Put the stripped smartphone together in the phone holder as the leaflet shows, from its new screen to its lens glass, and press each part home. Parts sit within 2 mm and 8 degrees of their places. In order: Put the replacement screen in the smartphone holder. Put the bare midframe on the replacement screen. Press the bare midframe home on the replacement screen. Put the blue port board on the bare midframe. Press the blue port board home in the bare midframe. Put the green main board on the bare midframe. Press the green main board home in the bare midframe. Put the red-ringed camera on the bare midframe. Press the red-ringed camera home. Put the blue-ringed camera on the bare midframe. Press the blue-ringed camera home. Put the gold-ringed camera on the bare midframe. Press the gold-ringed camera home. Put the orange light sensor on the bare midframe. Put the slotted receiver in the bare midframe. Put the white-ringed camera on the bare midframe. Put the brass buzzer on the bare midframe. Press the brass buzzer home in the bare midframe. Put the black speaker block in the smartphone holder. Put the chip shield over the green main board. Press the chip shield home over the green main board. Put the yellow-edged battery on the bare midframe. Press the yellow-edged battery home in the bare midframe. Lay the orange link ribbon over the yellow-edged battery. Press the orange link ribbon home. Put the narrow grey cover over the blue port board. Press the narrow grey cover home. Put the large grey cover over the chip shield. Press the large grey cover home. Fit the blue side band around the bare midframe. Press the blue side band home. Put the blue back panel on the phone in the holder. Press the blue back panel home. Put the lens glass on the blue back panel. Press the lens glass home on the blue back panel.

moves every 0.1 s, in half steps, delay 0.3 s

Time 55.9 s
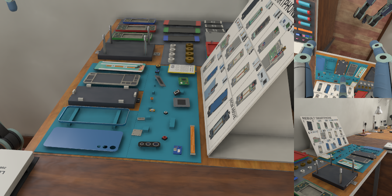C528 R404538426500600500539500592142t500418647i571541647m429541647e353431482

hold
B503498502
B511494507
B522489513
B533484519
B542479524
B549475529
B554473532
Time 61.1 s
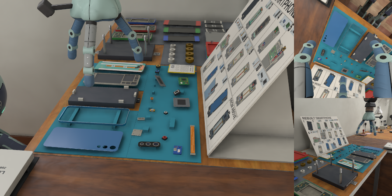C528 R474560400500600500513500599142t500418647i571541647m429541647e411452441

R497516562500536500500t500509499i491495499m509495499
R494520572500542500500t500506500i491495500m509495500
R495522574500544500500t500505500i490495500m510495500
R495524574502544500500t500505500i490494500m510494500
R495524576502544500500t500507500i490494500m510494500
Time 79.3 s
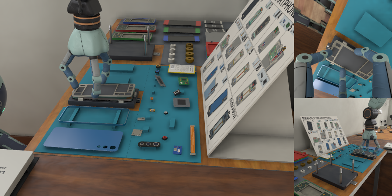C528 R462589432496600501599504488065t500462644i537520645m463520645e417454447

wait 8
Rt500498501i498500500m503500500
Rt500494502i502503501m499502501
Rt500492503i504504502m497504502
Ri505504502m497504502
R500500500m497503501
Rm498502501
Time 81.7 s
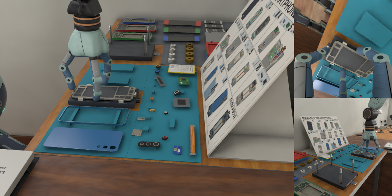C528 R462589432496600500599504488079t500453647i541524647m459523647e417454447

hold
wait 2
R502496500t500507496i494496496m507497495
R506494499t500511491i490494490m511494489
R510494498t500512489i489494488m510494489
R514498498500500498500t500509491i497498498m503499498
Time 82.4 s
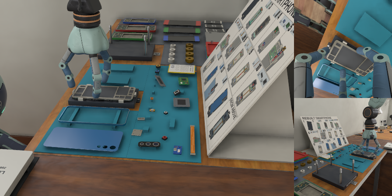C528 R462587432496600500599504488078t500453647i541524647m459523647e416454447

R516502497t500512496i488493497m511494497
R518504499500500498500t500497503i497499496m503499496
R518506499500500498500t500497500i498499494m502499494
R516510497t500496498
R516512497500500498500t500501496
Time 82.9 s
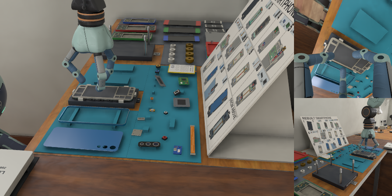C528 R466587432497600500599503488045t500471635i527515638m473516638e416454447

R514514498t500510497i489494494m511493494
R510514498500500498500t500517496i478487486m522487486
R508516499t500498502i502501501m498501501
R504522499t500493500
R502528500
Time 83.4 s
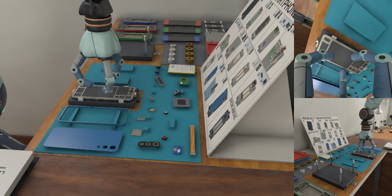C528 R470590431499600500599501488038t500472633i523513630m477513630e420456446

R500528500
R500528500
R500530500t500497502i505503503m495503503
R500530500t500497503i506504504m494504504
R500530500t500497504i507504505m493504505
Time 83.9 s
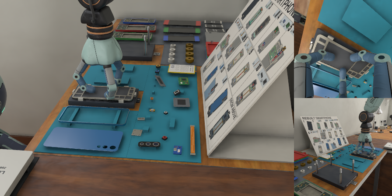C528 R470594431500600500599500488041t500470630i524514630m476514630e424459445

Rt500497505i508505506m493505506
Rt500497506i509505507m492505507
Rt500496506i509506507m491506507
Rt500496506i510506507m490506507
Rt500495506i511506507m489506507
R502528500t500492509i514508510m486508509
R502510500i516509511m485509510
R500490500t500491509i517509510m484509510
R500472500t500489507i518510508m483510508
R504460499i519509505m482508505
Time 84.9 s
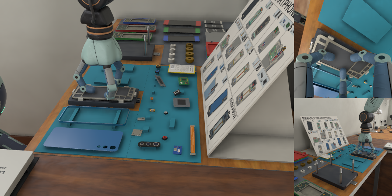C528 R470594431499600500599501488041t500470632i524514631m476514631e424459445

R500472500t500502497i502501499m498500499
Rt500505495i492495495m508495495
Rt500505495i489494495m511494495
hold
Rt500501499i496498498
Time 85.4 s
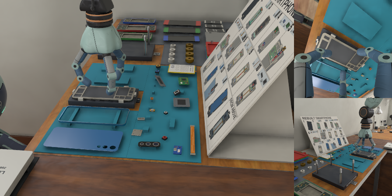C528 R470587431499600500599501488069t500463639i539523639m461522639e419456446

hold
hold
hold
R512498486498496500500t500502499i494497498m505497497
R523496468498492500500t500511498i489493498m510494497
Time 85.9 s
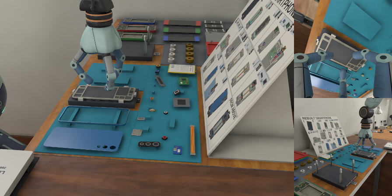C528 R470587431499600500599501488052t500466635i530517635m470517635e419456446

R539498442496486501500t500511498m510494498
R555502421494482501500t500509499i495497499
R563506408494480501500i495497500m504498500
R566508403494478501500t500505498i497498498m503499498
R566510403494478501500t500512494i486492491m513493491
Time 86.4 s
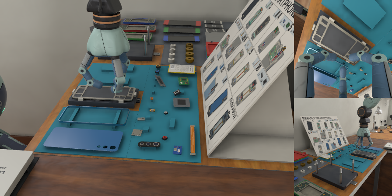C528 R477586422499600498600501496032t500476633i520512633m479512633e422458444

R566514403494478501500t500503498i494497497m506497497
R566516403492476501500t500510494i484491489m516490489
R566516403492476501500t500495504i506504505m495503505
R564518405494478501500
R560520414494480501500
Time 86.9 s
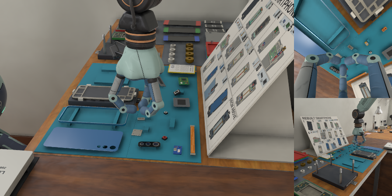C528 R495589395498600493599503516011t500485629i510506628m489507628e435470432

R545518435494484501500i505503503
R529516458496490501500
R515508479
hold
R502500500498500498500
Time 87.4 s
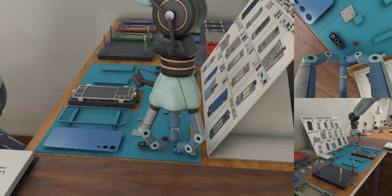C528 R509594373497599488594507534022t500481633i516510632m484510632e445488421

hold
hold
hold
R500504502
R500508502
R500510500
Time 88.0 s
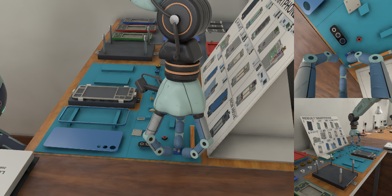C528 R511595371498599487594507535022t500481633i517510633m484510632e446491420

R500510500
hold
hold
R498504498
R497502494
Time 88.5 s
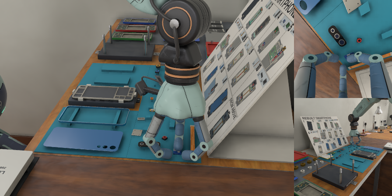C528 R511596372498599487594507535022t500481633i516509632m484510632e447492419

R494502491
R492502489i502501502
R490502490
R490502490
R493502493i503501503
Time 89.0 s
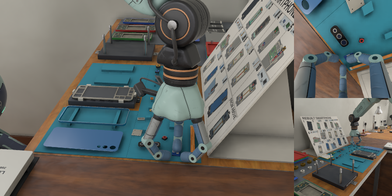C528 R510596370498599487594507535021t500481633i516509631m484510632e447492419

R495502495500500500500
hold
hold
R498500498500500500500
R498496498
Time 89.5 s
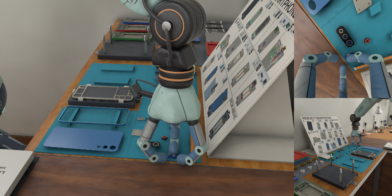C528 R508596369498599487594506535022t500481633i516510632m484510632e446491418

R498494500
R499492504502500500500i501500500
R503494520514500498500i499500499
R506498535524500496500
R505500528518500497500i499500499
hold
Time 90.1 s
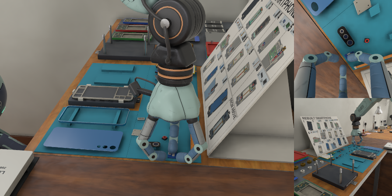C528 R508595369498599488594506535023t500481633i518510634m484510632e445490418

hold
hold
hold
R500506500
R500512502
R500514502
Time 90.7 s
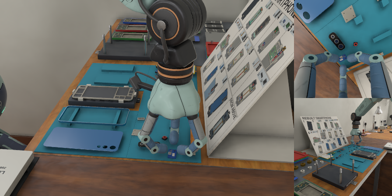C528 R509595374500600499594500535023t500481633i517510633m484510632e445490417

R500512502500498500500
hold
R500502500
hold
hold
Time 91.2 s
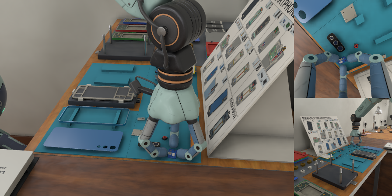C528 R509597374500600500594500535023t500481633i517510633m484510632e445491417

Ri499500500
hold
Ri499499500
hold
Rt500505500i496497500m504497500
hold
Ri496498500
Rt500500499i499499499m501499499
Rt500501498i498499498m502498498
R500496500
R500490500m502499499
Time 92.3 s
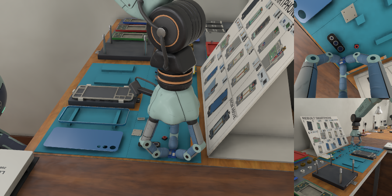C528 R509597374500600500593500536016t500484633i513508633m486508633e445491417

R500486500
R500486500
hold
R500498500
hold
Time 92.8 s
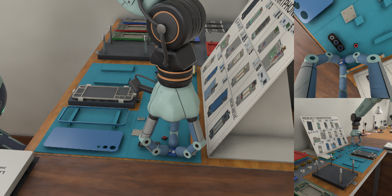C528 R509596374500600500593500536015t500484632i513507632m486508632e445491417

hold
hold
R488496514
R475490529
R456486550
R439486568
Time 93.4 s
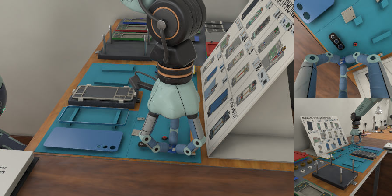C528 R508595375500600500593500536015t500484632i513507632m486508632e445490417

R428488578500498502500
R425490582
R426492584
R426492584
R426494584502498502500
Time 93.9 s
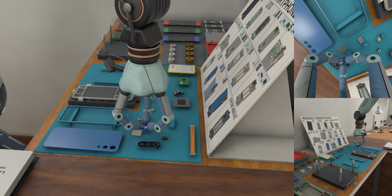C528 R493591391500600499593500536015t500484632i513507632m486508632e437475426

R425496582
R425498582500498502500
R427500582
R429502580502498502500
R434502575
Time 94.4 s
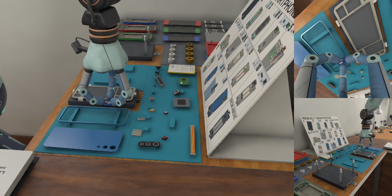C528 R473590415500600499593500537015t500484632i513507632m486508632e424460438

R449504558
R468508536500498500500
R485508517
R497504505
R500504500
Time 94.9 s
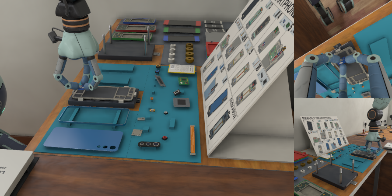C528 R456590433500600499592500538015t500484632i513507632m486508632e414453447

R500506500
R500506500t500501500i499498499m502498498
hold
hold
hold
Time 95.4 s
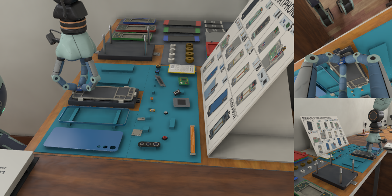C528 R455592435500600499592500539015t500484632i513507632m486508632e414453447

hold
hold
R500502500
hold
hold
hold
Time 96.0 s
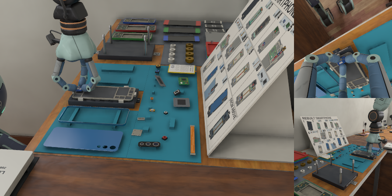C528 R455592435500600499592500539015t500483633i513507632m486508632e414453447

R502500498500504500500
R502500498500506500500
hold
hold
hold
hold
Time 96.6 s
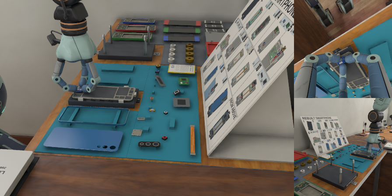C528 R455592434500600499593500537015t500483633i513507632m486508632e415453447

hold
Ri499500500m501500500
Rt500499500i499500500m501500500
Rt500498500i502501500m498501500
Rt500496500i503502500m497502500
hold
Ri503502500
Rm498501500
hold
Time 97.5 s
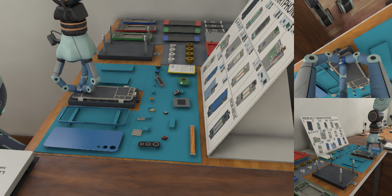C528 R455592434500600499593500537018t500481633i514507632m485508632e415453447

hold
R500496500i500501501
R500492500
R500490500m500500501
R500492500
hold
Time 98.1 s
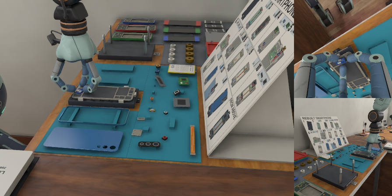C528 R455592434500600499593500537024t500479633i517509632m482510632e415453447

hold
hold
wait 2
R500500498500506500500t500505500i495497500m505497500
R499500496500512500500
R499500492500520500500t500505500
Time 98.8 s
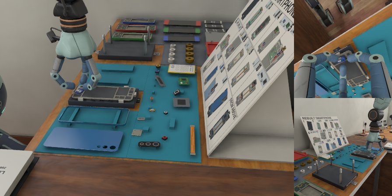C528 R455590434500600499593500537025t500479633i517510633m482510633e413452448

R500500490500526500500t500504500i495497499m505497499
R501500492500522500500t500504500i495497500m505497500
R499502496500516500500t500504500
R500506498t500504500i496497500m504497500
R500510500t500505500i495497500m505497500
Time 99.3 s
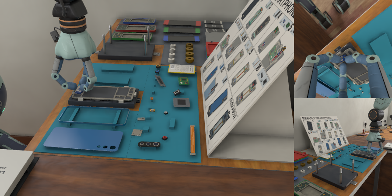C528 R455590433500600499598500521011t500486633i511507633m488507633e413453447

R500508500t500505500i495497500m505497500
R500504500t500505500
R498504500t500501499i497499498m503499498
R498504500500498500500t500503497i495498496m505497496
R498504502500488502500t500513490i482490484m518490484
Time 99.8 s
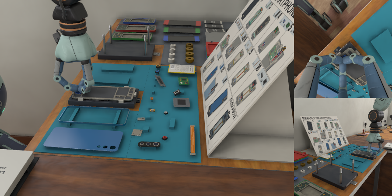C528 R455592432500600499599500516000t500491633i507503634m493503634e415453447

R499504504500478502500t500522480i472485468m528484468
R499504506500472500500t500526474i468483456m532482456
R501502508500472500500i469483458m531483458
R499502504500480500500
R498502500502488500500
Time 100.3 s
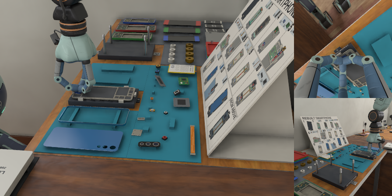C528 R455592433500600499596500527000t500494632i505502632m495503632e415453447

hold
R500502498500502500500t500521478i472484464m528484464
R502502498500508500500t500518483i475486471m525486471
R502502500500510500500t500515486i478489477m522489477
Rt500511490i482492483m518492483
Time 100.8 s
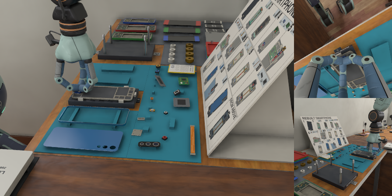C528 R455592433500600500592500539000t500494632i505503632m495503632e415453447

R502502502500500500500t500507493i487495488m513495488
R500502502500496500500t500503496i492497493m508497493
R498500500500496500500t500499499i498500498m502500498
R498490500t500498500i499500499m501500499
R500480500i499500499
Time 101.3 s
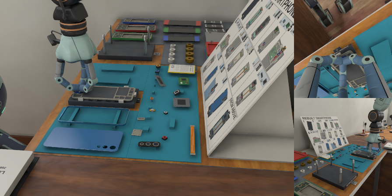C528 R456592433500600500594500535000t500493631i505503632m495503632e415453447

R500476500
R500478500
R500486500500498502500
Rt500500501i500501501m500501501
R500500500500500500500
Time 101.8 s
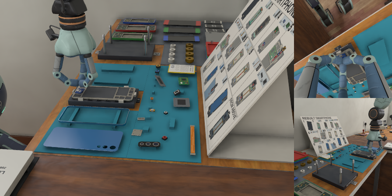C528 R455588434500600500593500536000t500491631i507504632m493504632e412452448

Rt500501501m500501500
Rt500502500
Rt500503500
Rt500503497i496499495m504498495
Rt500513488i483491481m517490481
R500502498500504500500t500515486i480489477m521489477
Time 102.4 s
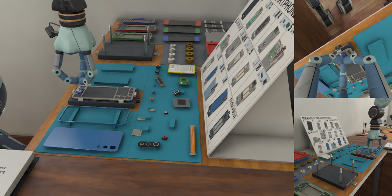C528 R455587434500600500593500537001t500492633i507505633m493505633e410451448

R499514496500522500500t500510492i485492485m516492485
R499524494500538500500t500505496i490495492m510495492
R499524496498528500500t500501499i495498496m505498496
R500516498t500497502i500501501m500501501
R500508500i501501501m499501501
R500504500
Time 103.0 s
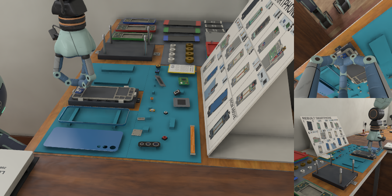C528 R455590433500600500598500522000t500494629i506504630m494504630e413452447

hold
R500502500500498500500t500510493i487493488m513493488
R500500502502490500500t500519483i477487473m523487472
R501500504502480500500t500523477i473485463m527485462
R501500504500476500500t500518483i476487471m524487470
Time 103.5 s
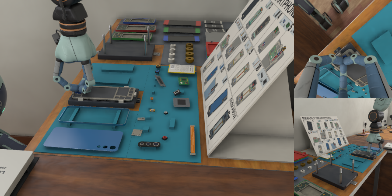C528 R455592433500600499598500518002t500492631i507505631m493505632e415453447

R501500506500474500500t500515486i479489476m521489476
R499500504500480500500t500511490i483491482m517491482
R498500500500488500500t500507493i487494487m513494487
R497500496t500504496i491497492m509497492
R499500496500502500500t500500499i496500497m504500497
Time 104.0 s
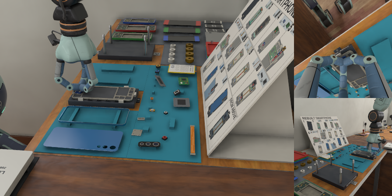C528 R455592434500600500594500535000t500495629i506504629m494505630e415453447

R502500498500510500500t500496502i501503502m499503502
R504500497500514500500t500496502i502503502m498503502
R504500499
R502500502500500500500t500503497i495498496m505498495
R500500502500494500500t500515489i482489482m518489481
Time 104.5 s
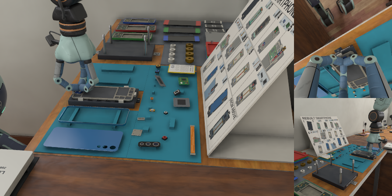C528 R455592433500600500593500537000t500493630i506505629m494506630e415453447

R498500502500494500500t500522479i474485466m526484466
R498490500t500520482i475486469
R498478500t500515486i478489475m522488474
R500474500t500512490i481491481m519490481
R500478500t500508493i485493486m515492486
